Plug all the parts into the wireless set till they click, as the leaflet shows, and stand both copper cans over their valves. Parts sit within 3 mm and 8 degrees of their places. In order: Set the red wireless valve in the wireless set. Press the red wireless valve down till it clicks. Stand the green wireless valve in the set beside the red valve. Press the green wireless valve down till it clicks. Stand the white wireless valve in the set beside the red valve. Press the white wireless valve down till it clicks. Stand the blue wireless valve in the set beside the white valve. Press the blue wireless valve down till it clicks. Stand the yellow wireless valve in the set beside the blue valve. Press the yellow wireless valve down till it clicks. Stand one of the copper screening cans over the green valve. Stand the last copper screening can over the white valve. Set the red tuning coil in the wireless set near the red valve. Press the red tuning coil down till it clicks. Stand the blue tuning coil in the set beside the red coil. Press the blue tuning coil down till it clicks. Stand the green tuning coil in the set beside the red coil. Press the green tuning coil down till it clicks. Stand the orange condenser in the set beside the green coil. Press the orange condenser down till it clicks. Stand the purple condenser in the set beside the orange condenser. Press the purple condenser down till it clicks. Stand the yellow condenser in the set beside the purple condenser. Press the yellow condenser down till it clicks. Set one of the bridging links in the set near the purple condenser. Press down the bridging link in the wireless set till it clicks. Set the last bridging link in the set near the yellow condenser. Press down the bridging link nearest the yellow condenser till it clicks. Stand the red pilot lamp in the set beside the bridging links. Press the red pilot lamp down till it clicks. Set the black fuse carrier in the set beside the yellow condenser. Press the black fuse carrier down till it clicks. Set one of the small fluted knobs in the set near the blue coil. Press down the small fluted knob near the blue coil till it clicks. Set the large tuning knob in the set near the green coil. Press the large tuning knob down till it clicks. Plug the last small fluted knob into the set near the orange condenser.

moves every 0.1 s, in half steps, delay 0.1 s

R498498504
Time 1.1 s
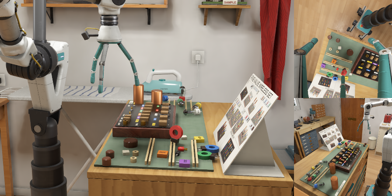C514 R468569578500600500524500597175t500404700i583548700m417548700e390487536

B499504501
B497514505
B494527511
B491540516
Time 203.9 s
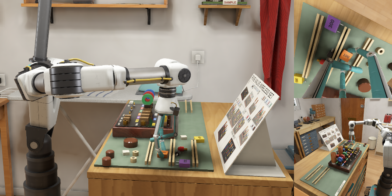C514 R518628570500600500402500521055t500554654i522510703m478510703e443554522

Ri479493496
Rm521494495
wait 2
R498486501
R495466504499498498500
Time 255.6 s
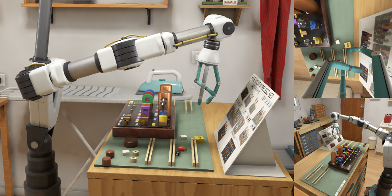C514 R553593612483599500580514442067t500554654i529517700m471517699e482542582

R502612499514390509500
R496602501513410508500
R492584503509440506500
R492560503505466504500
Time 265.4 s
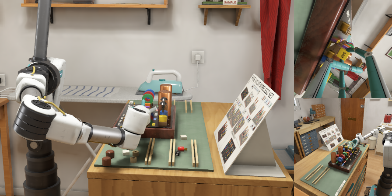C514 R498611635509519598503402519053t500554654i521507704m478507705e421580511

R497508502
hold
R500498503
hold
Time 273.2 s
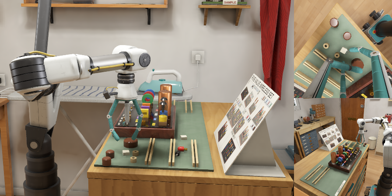C514 R482617574500600499485501599065t500554654i527515700m472516700e419548513

Rm504498500
hold
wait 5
R497504502
R497512502
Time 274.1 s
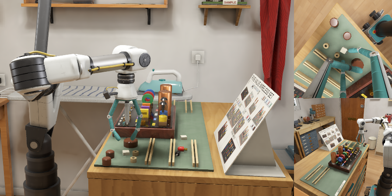C514 R482617574500600499485501599059t500554654i524513699m477513700e419548513

R498526501502500499500
R498534501
R498542501
R498542501
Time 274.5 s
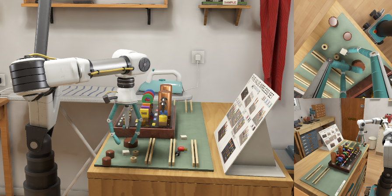C514 R482621574500600500485500599059t500554654i524513699m477513700e419549513

R498536501
R498528501
hold
hold
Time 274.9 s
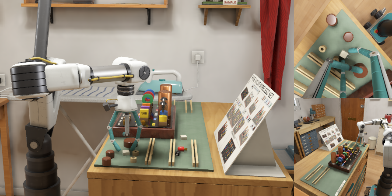C514 R482627574500600500485500599059t500554654i524513699m477513700e419552512

hold
hold
Ri489494500m510494500
Ri482490499m519489498
Ri482490499m518489498
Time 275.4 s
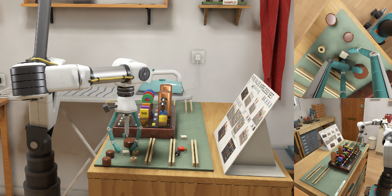C514 R482628574500600500485500599056t500554654i522512699m479512700e419552512

Ri480490497m520490496
Ri476492494m523491494
Ri477493494m523494494
Ri478495494m523496494
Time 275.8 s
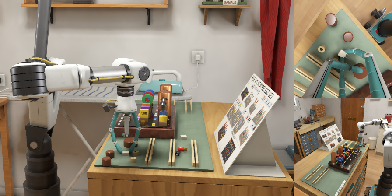C514 R482628574500600500485500599044t500554654i516504702m484503702e419552512

Rm523498494
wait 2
R498482501
R498460501
R500426503500498500500e492478503
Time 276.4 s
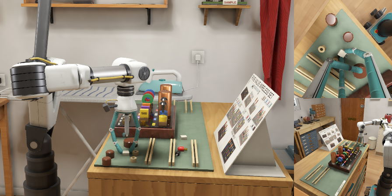C514 R482627574500600500485500599044t500554654i516504702m485502702e419552512

R498396504500496500500e493466507
R498372504500494500500
R501362504498492501500
R512372516498492501500
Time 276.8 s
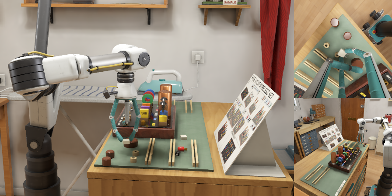C514 R482613574500600500483500599044t500554654i516504702m485502702e418547513

R528390532498492501500
R554414557498492501500e561434547
R577432580498490501500e584428565
R597450600500488500500e600430581
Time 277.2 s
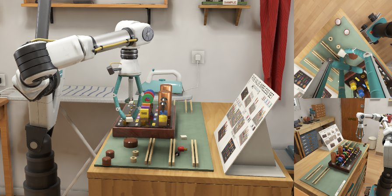C514 R486595578500600500479500598044t500554654i516504702m485502702e424538518

R608466612500488500500
R613478616500486500500
R614486617500486500500
R615492619500486500500
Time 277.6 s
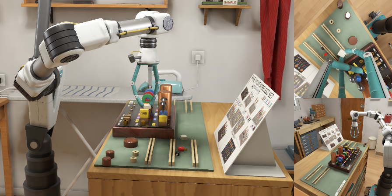C514 R503588594499600499472501596044t500554654i516504702m485502702e441527533

R615498619500486500500
R615504619499488498500e598498622
R614510617500488497500e595508629
R613518616500488497500e588518632
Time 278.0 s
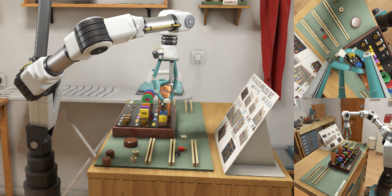C514 R522588613497600498465501594044t500554654i516504702m485502702e460524553

R608528612502488499500e581528634
R595542597499488498500e569538620
R575556579499490498500
R547578552500492497500
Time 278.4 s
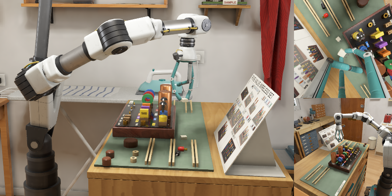C514 R540592630497600498459500591044t500554654i516504702m485502702e473527575

R527598530500492497500
R511614512
R502618506500494500500
R498604504500496500500
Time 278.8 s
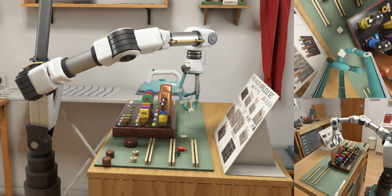C514 R547606637498600498455501589044t500554654i516504702m485502702e479535581

R497580502
R497548502
hold
hold
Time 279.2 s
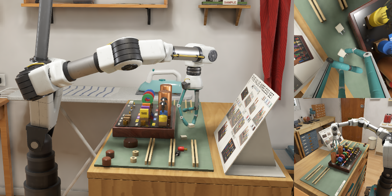C514 R547621637498600498453501588044t500554654i516504702m485502702e481542580

hold
hold
R497500502
R497504502
R498508501
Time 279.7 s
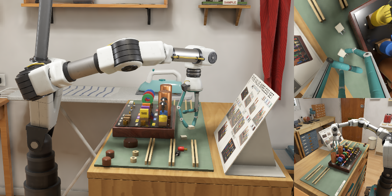C514 R547622637498600498453501588044t500554654i516504702m485502702e482542579

R498514501
R498516501
R497516502
R498512504
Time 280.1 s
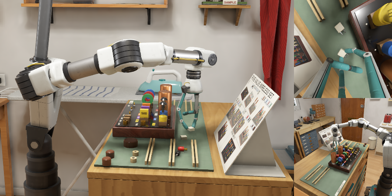C514 R547625637498600498453501588044t500554654i516504702m485502702e482543579

R500510503
hold
R498502501
hold
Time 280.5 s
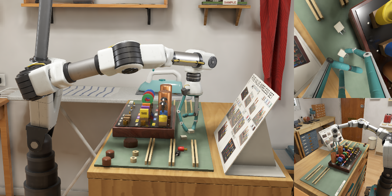C514 R547627637498600498453501588044t500554654i516504702m485502702e482544579

hold
hold
Ri509505500m491505500
Ri516510500m484510500
Ri518510499m482510499
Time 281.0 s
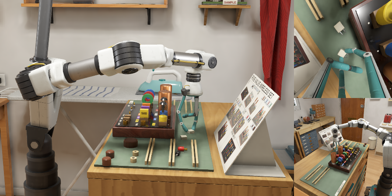C514 R547627637498600498453501588045t500554654i517504702m484503702e482544579

Ri511507499m489507499
Ri497501498m502502498
Ri492499498m508500498
Ri492499499m508500499
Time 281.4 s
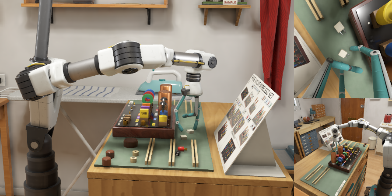C514 R547627637498600498453501588068t500554654i532514701m469513701e482544579

hold
Ri498500500
hold
hold
R498486501501492502500
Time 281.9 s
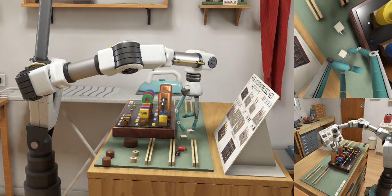C514 R547627637498600498453501588059t500554654i524513700m477513700e482544579

R498474501504480502500
R498466501511456505500
R499468498518430504500
R499472498525406504500
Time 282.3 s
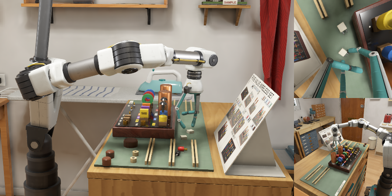C514 R547623637496600501441497581059t500554654i524513700m477513700e482544578

R502474496530390501500
R501476494533382498500
R503476493537380493500e501536474
R501478492539380489500
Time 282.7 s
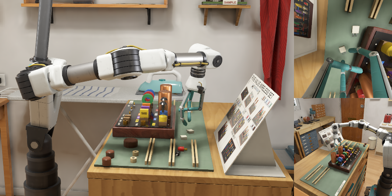C514 R547620637491599514406487532059t500554654i524513700m477513700e482549574

R503478490540380484500
R503480490542380480500
R503480488544382476500
R503482488546384472500
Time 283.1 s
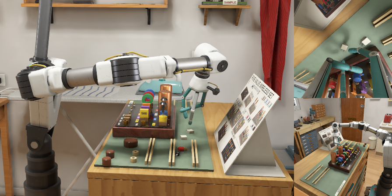C514 R548616636485595528407496465059t500554654i524513700m477513700e482554570

R502484486547386466500
R504484485551388461500
R504484485551390458500
R506486484553392454500
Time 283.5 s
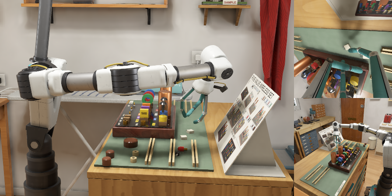C514 R548613634480589542447526419059t500554654i524513700m477513700e482561567

R506488484554396451500
R502498489551406451500
R499510496546418454500
R495522504534440465500
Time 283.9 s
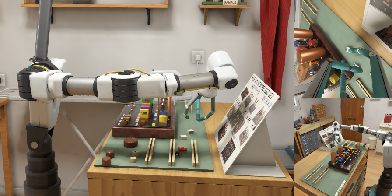C514 R549612633475580554506557418059t500554654i524513700m477513700e482568566

R494530509522462476500
R493524510512480486500
hold
hold
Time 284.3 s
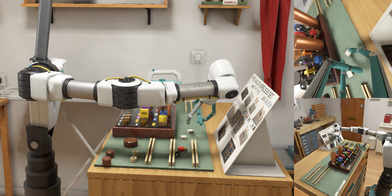C514 R548616634473577559532564430059t500554654i524513700m477513700e482573566

R497500502500500500500
hold
hold
R498504504
R497512507
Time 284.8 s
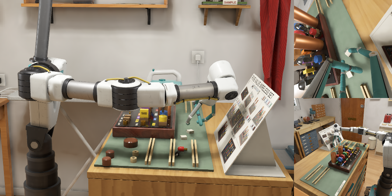C514 R548616634473576559532565431059t500554654i524513700m477513700e482574566

R495524511
R493532515
R492538516
R490540517e500514500
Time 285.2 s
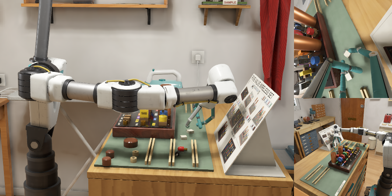C514 R548620635473576559532565431059t500554654i524513700m477513700e482576566

R491534514e501514502
R493526510
R493514507
hold
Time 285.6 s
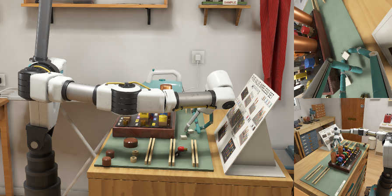C514 R547626637473576559532565431059t500554654i524513700m477513700e482578565

hold
hold
Ri490494499m510495499
Ri480489498m519489498
Ri481489498m519489498
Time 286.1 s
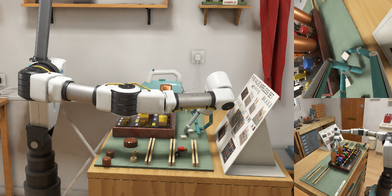C514 R547627637473576559532565431056t500554654i522512700m478512700e482579565

Ri480490496m520490497
Ri475492494m525492494
Ri475495493m524495493
Ri476497493m524496493
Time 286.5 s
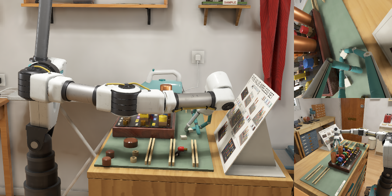C514 R547627637473576559532565431044t500554654i516502702m484503702e482579565

Ri476498493
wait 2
R498478501500504503500
R498454501497510507500
R497418502491530519500
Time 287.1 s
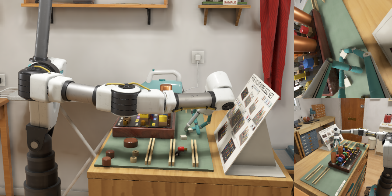C514 R547626637473576559532565431044t500554654i515502702m484503702e482578565

R494388502486552532500
R493364500481576548500
R490354500479590560500
R478358501481598566500
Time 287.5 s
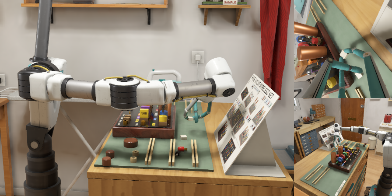C514 R547611637476576560504563422044t500554654i515502702m484503702e481571563

R462372502480600568500
R435394505483602569500e458444432
R411416507485602572500e438452411
R391440510488604575500e425466399
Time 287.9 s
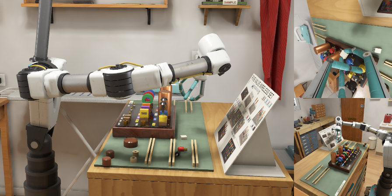C514 R543590638483575564442544432044t500554654i515502702m484503702e477560556

R381458512489604577500e420472402
R376474513490604579500
R373486512493602579500
R371494512497602581500
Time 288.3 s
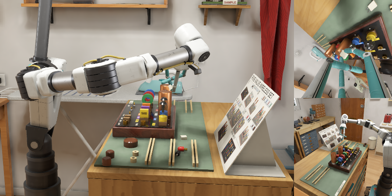C514 R526582639490574567403508477044t500554654i515502702m484503702e464554540

R369498513500602582500
R366504513501600583500e401484428
R365508514502598582500
R366516515504594581500
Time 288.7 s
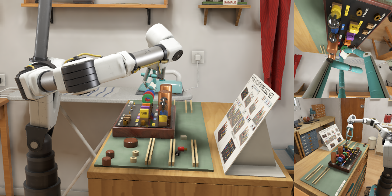C514 R505581641497572570412465532044t500554654i515502702m484503702e449551527

R373526515506588577500
R398542512508578569500
R425558509508566559500
R455584506507560554500
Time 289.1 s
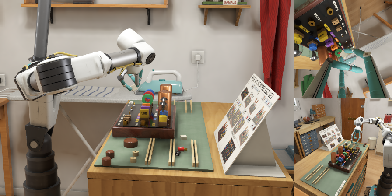C514 R486585643503569572459435564044t500554654i515502702m484503702e434550519

R478600504507556551500
R490598503506542540500e478532484
R494580502503526525500
R497550502
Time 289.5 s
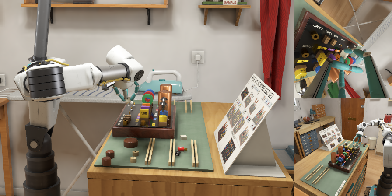C514 R481599644507567574501426568044t500554654i515502702m484503702e429554515

R497524502
hold
hold
hold
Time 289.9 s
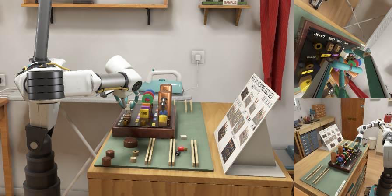C514 R480606644507567574508426567044t500554654i515502702m484503702e429556515

hold
R500500503503500500500
R501504502506498501500
R501508502507496503500
R501508502506496501500
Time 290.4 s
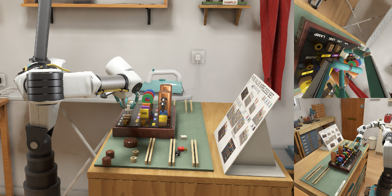C514 R480607644507566575508425566044t500554654i515502702m484503702e428556515

R500508503
R498508504
R498506504
R497508502
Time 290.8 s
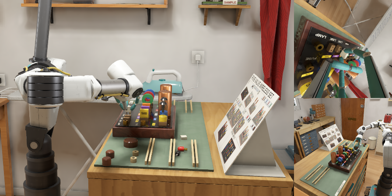C514 R481608644506565576507424564044t500554654i515502702m484503702e429559514

R497508502
R497508502
R497506502
R500506503
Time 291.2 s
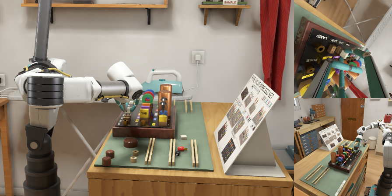C514 R481610644505565576507424564044t500554654i515502702m484503702e429559514

R500506503
R500508503
R498508504
R497508502
